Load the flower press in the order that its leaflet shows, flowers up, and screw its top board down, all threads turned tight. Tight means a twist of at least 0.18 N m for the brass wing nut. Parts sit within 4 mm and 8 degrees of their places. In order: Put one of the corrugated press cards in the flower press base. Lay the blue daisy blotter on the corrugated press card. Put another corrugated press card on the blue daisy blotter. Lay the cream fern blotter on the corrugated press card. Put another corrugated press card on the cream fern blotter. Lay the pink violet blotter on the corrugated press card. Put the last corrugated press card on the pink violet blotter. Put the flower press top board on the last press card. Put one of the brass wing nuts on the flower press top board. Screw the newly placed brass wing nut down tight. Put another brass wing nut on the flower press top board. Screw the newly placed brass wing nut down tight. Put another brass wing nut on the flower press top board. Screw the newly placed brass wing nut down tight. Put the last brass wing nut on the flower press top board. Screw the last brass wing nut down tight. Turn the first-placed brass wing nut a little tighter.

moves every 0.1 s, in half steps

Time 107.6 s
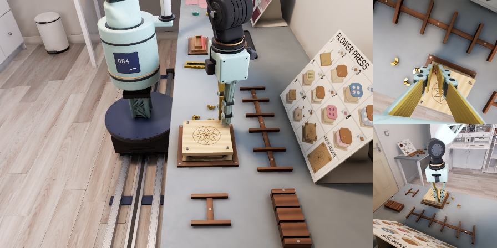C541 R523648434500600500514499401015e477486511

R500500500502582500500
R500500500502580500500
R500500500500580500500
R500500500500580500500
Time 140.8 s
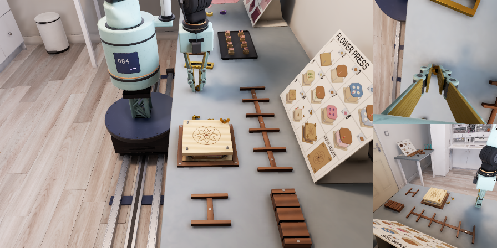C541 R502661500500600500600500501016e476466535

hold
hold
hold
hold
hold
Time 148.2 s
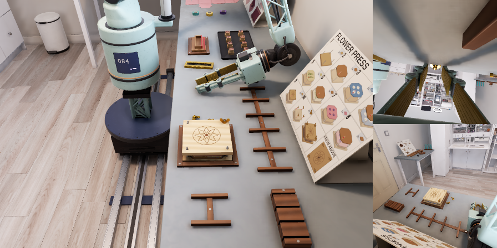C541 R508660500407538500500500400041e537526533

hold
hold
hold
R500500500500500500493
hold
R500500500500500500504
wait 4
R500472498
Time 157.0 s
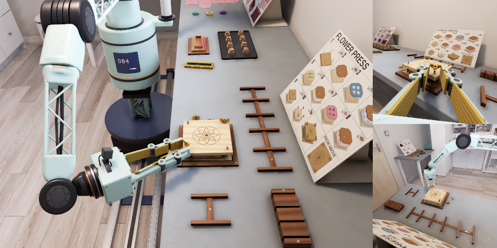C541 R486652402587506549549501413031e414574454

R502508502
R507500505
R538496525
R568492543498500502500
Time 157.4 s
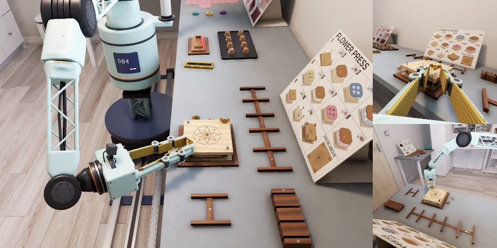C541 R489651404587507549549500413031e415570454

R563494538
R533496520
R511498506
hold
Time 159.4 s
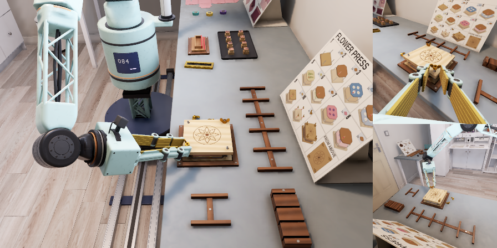C541 R487650402577546544550500413031e419542461

R500506500
R500506500
R500506500
hold
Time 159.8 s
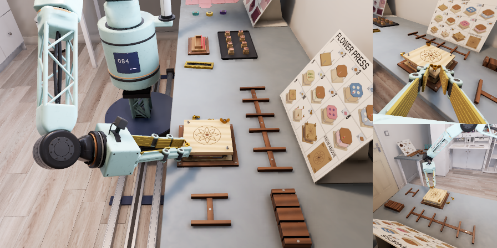C541 R487650402577545544550500413031e419543461

R500506500
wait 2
R500498500
R500490500
R500486500
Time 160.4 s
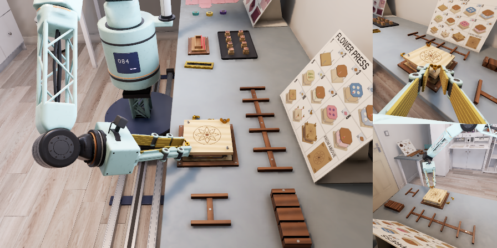C541 R487649402577546544549500413031e419542461

R500486500
R500490500
hold
hold
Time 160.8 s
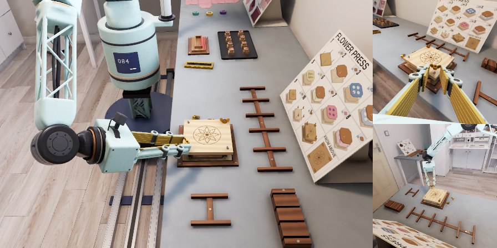C541 R487647402577546544549500413031e419540462

hold
hold
R500502498492500512500
R500506498486500523500
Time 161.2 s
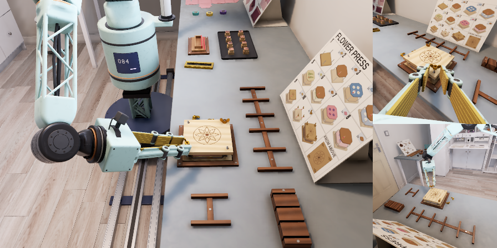C541 R487648402575550543549500413031e419539462

R500506500488500521500
R500508500
R500508500
R500508500
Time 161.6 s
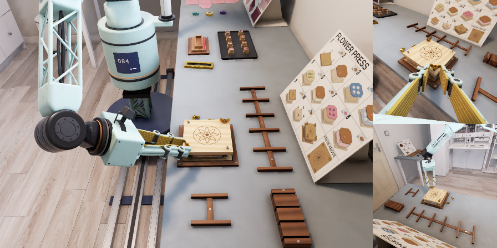C541 R487649402571557540549500413031e422533464

R500506500
R500504500
R500502500498500500500
hold
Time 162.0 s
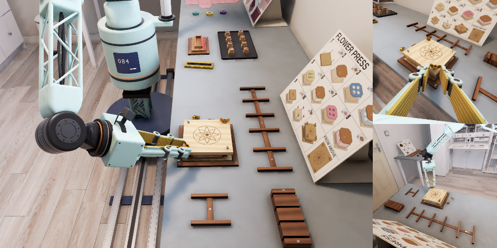C541 R487650402572557540549499413031e422533464

hold
R500500500500500500511
hold
hold
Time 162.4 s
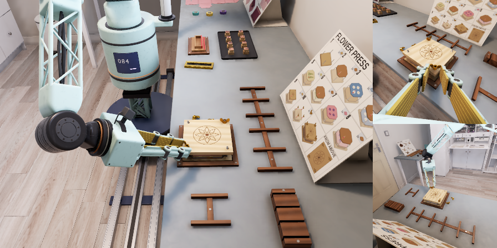C541 R487650402571557540549499413036e422533464

hold
hold
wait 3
R502498500493492507500
R504496499484486513500
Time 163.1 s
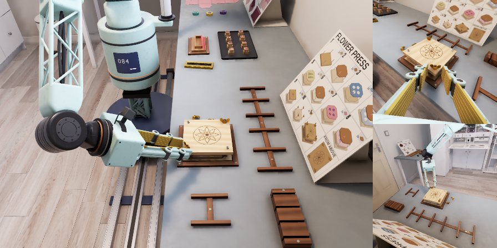C541 R487650402570559540551498414042e423533465

R508492500477480517500
R506492501475478519500
R508490500476478521500
R506492501474478524500
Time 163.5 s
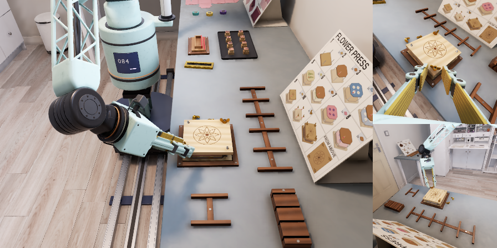C541 R488649402556573539564492424042e430524469

R507492503474478524500
R509494502474478524500
R509494502474476522500
R509494504474476522500
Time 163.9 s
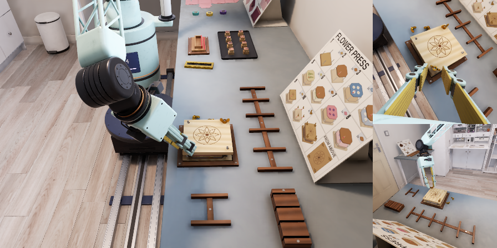C541 R490648403538587532577489437042e440514476

R507496507476478523500
R507498507476478523500
R507500505474476524500
R507498505474476522500
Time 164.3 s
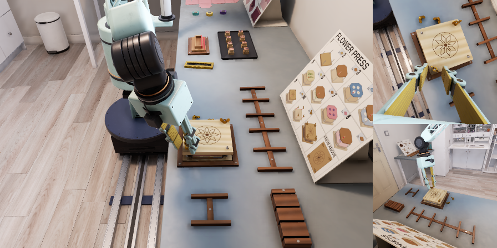C541 R491647404520596520588491453042e449504484

R505502505476476521500
R505502505476476521500
R507502505477478519500
R505500503481482516500
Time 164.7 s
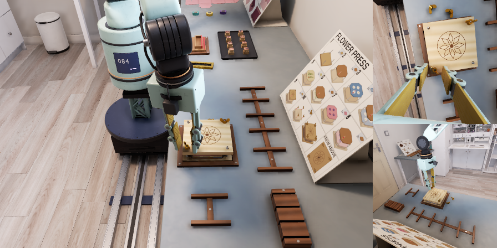C541 R492648405505600506595497470042e456496492

R502502502488490511500
R500500502495496507500
R500498500498498502500
hold
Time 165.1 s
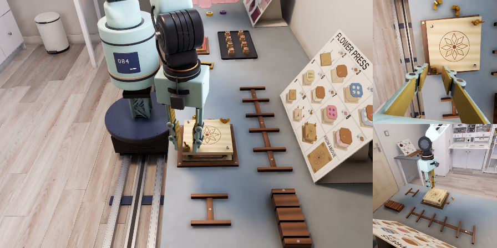C541 R493648405500600500597500476042e459494495

hold
R500500502
R498500502500500500472
R498500502500502500500
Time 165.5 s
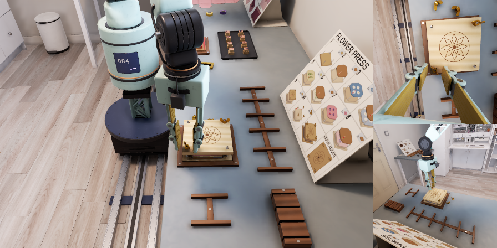C541 R492648405500600500597500476042e459494495

hold
R500500500500504500500
R500500500500510500500
R500500500500538500500
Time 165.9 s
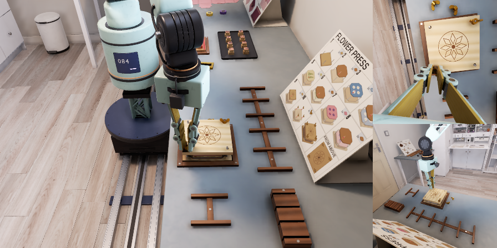C541 R492648405500600500595500468014e459494495

R500500500500566500500
R500500500500580500500
R500500500500582500500
R500500500500582500500
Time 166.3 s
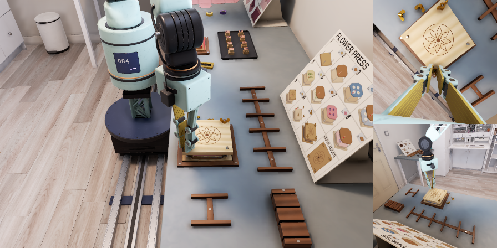C541 R492648405500600500566500425014e459494495

R500500500500582500500
R500500500500582500500
R500500500500582502500
R500500500500582502500
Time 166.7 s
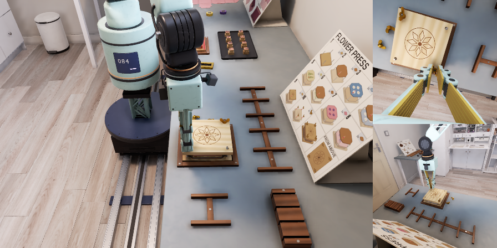C541 R492648405500600500510500400014e459494495

R500500500500582500500
R500500500500580500500
R500500500500580500500
R500500500500582500500
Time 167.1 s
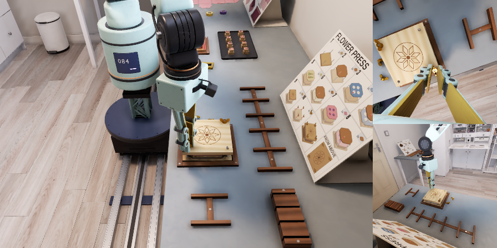C541 R492648405500600500450500413014e459494495

R500500500500582500500
R500500500500580500500
R500500500500582500500
R500500500500582500500
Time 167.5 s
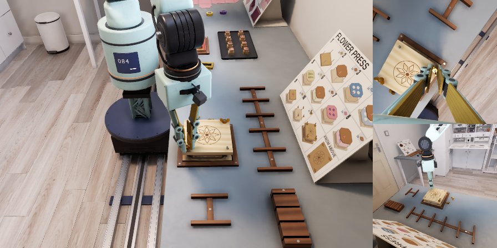C541 R492648405500600500406500466014e459494495

R500500500500582500500
R500500500500582500500
R500500500500582500500
R500500500500580500500
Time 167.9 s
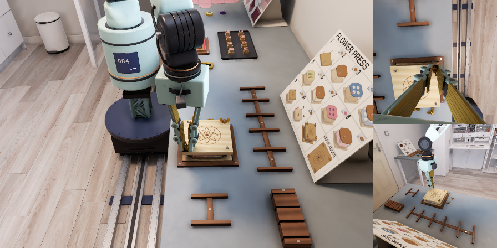C541 R492648405500600500402500520014e459494495

R500500500500580500500
R500500500500582500500
R500500500500582500500
R500500500500582500500
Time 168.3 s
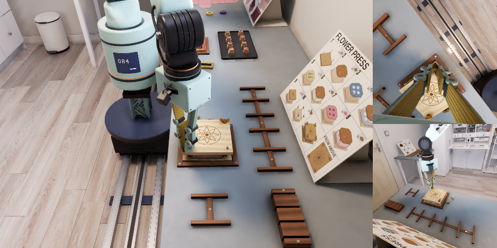C541 R492648405500600500438500578014e459494495

R500500500500582500500
R500500500500580500500
R500500500500582500500
R500500500500582500500
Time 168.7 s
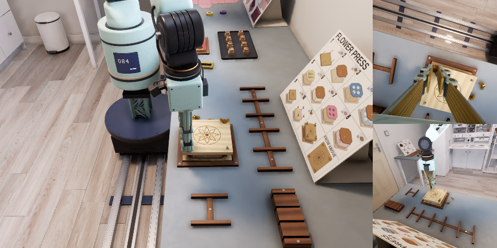C541 R492648405500600500488500599014e459494495

R500500500500580500500
R500500500500580500500
R500500500498582500500
R500500500498582500500
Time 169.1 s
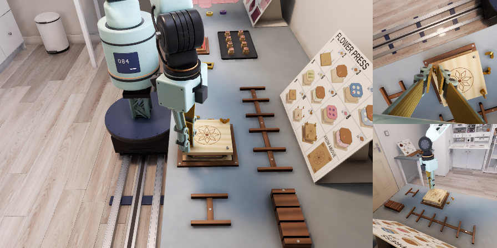C541 R492648405500600500555500584014e459494495

R500500500500582500500
R500500500502576500500
R500500500500546500500
hold
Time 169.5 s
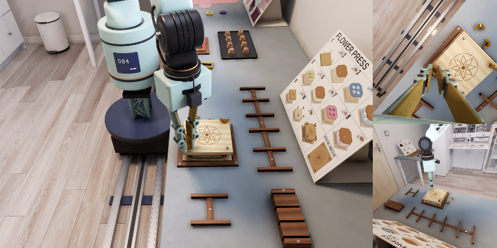C541 R492648405500600500585500552014e459494495

R500500500500502500500
hold
hold
R500500500500464500524
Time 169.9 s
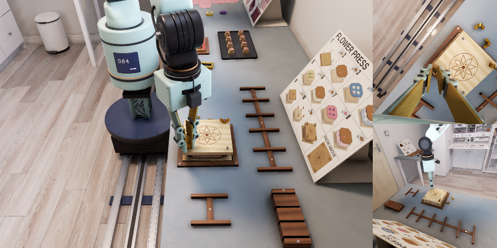C541 R492648405500600500586500552014e459494495

R500500500500430500500
R500500500500418500500
R500500500500418500500
R500500500500418500500
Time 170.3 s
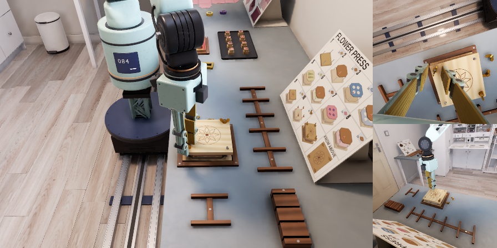C541 R492648405500600500537500593038e459494495

R500500502500418500500
R500500502500418500500
R500498500500418500500
R500500498500418500500
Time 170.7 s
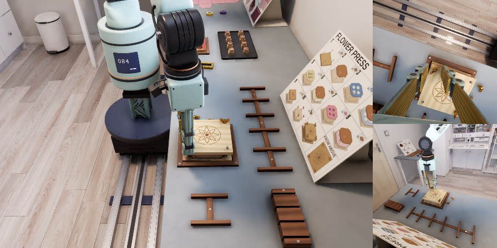C541 R492648405500600500475500597038e459494495

R500500500500418500500
R500500500500418500500
R500500500500420500500
R500500500500420500500
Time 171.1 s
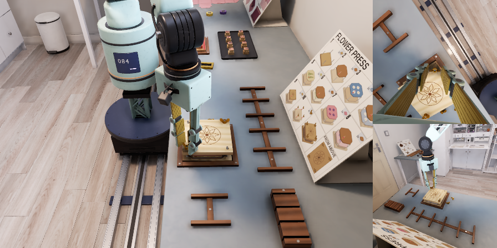C541 R492648405500600500428500569038e459494495

R500500500500418500500
R500500500500418500500
R500500500500418500500
R500500500500418500500
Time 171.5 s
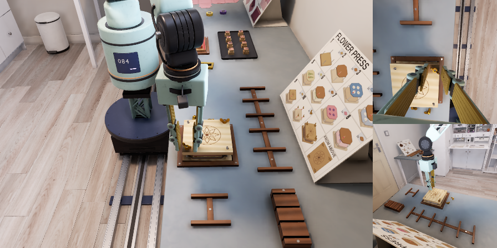C541 R492648405500600500400500506038e459494495

R500500500500418500500
R500500500500420500500
R500500500500420500500
R500500500500418500500
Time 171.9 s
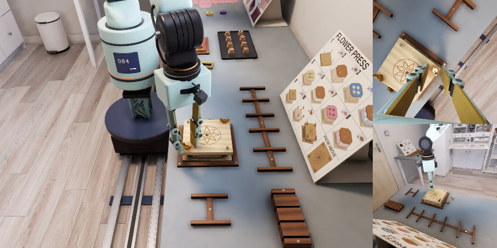C541 R492648405500600500415500447038e459494495

R500500500500418500500
R500500500500418500500
R500500500500418500500
R500500500500420502500
